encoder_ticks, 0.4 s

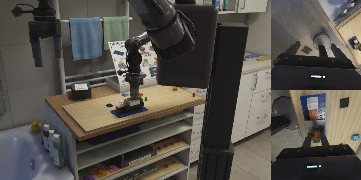R joints 74 86 -102 125 -68 -16 80, 304 -343 100, 0 0 -100, 72 -69 0, 30. L joints 150 32 -135 102 -75 45 147, 470 208 424, 0 0 -100, 0 -100 0, 110. Torso joints 846. Base. Camera 29 937 618, 19 -92 -35, -98 -21 1
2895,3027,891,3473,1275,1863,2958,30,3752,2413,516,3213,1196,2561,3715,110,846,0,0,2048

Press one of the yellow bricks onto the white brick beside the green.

2894,3021,893,3468,1275,1864,2959,0,3751,2412,516,3212,1196,2561,3714,110,845,0,0,2048
